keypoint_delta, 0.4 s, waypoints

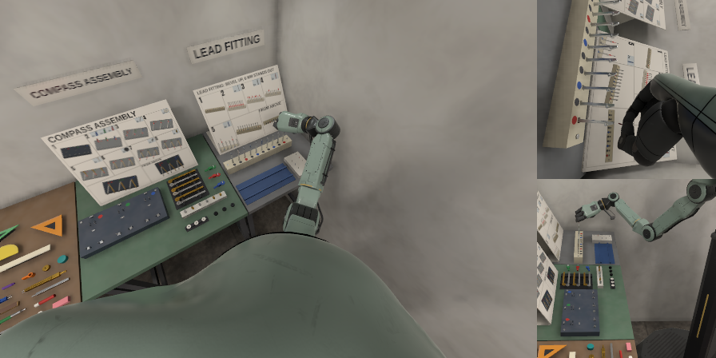R 74 609 707, -6 64 77, -98 -19 9, 0, tips 22 49 128, 25 62 130, 8 54 79, -13 51 70. Base. Head 14 56. Camera 1531, 0 83 56, 100 0 0

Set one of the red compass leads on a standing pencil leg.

R498505502499500500499500500t500502499i501498499m500500501r500499501 B500500500
